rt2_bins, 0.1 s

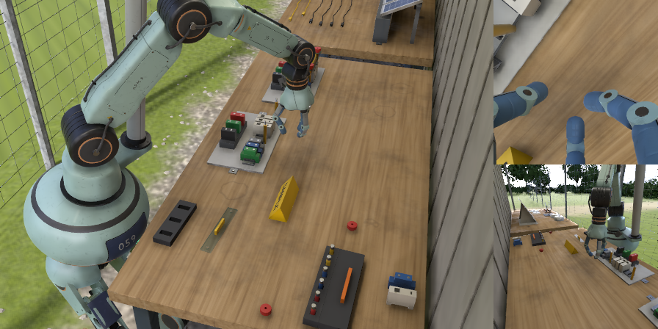R 270 486 80, 3 6 -100, 87 49 6, 33, tips 0 -38 147, 15 9 147, -15 8 146. Base. Camera 895 -664 935, -46 65 -60, 82 57 0

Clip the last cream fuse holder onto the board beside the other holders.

0 147 118 128 128 124 141 197 128 128 128 128 128 128 128 128 128 128 128 128
